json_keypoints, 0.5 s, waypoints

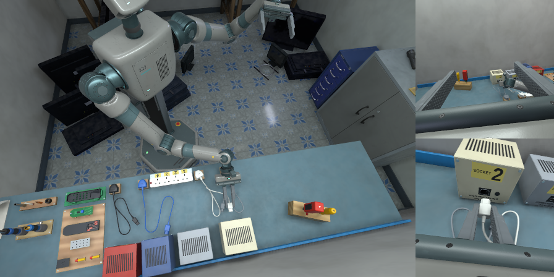R 751 -156 66, 63 -55 -55, -65 -76 1, 25. L 437 488 549, 64 -77 -7, -76 -64 11, 128. Base. Camera 718 -341 1150, -26 33 -91, 75 66 3
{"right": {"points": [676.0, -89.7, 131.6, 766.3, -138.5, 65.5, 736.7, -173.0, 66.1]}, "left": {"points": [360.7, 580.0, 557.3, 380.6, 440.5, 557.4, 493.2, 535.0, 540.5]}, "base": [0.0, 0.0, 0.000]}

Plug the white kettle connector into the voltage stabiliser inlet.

{"right": {"points": [707.0, -112.7, 120.0, 790.1, -169.6, 53.9, 777.1, -185.0, 53.9]}, "left": {"points": [360.7, 580.1, 557.3, 380.5, 440.5, 557.3, 493.2, 535.0, 540.6]}, "base": [-0.1, 0.0, 0.000]}
